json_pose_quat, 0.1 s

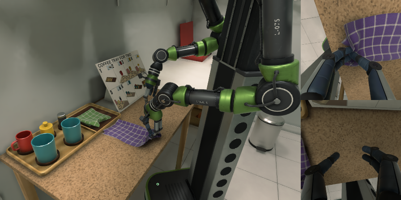R 222 -217 103, 1 -22 -98, -61 -77 17, 55, tips 0 -37 145, 12 35 146, -12 35 146. L 263 26 47, 0 0 -100, 58 -82 0, 0, tips 0 5 145, 12 -4 147, -12 -5 147. Base. Camera 451 692 592, -22 -85 -47, -97 22 5
{"right": {"position": [0.222, -0.217, 0.103], "rotation": [0.103, 0.941, -0.320, 0.042], "gripper": 0.055, "thumb": [0.000, -0.037, 0.145], "index": [0.012, 0.035, 0.146], "middle": [-0.012, 0.035, 0.146]}, "left": {"position": [0.263, 0.026, 0.047], "rotation": [0.002, -0.953, -0.302, 0.000], "gripper": 0.000, "thumb": [0.000, 0.005, 0.145], "index": [0.012, -0.004, 0.147], "middle": [-0.012, -0.005, 0.147]}, "base": [0.000, 0.000, 0.000]}

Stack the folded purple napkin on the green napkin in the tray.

{"right": {"position": [0.222, -0.217, 0.102], "middle": [-0.012, 0.036, 0.146]}, "left": {"position": [0.270, 0.021, 0.060], "thumb": [0.000, -0.016, 0.133], "index": [0.012, 0.015, 0.138], "middle": [-0.012, 0.011, 0.139]}}
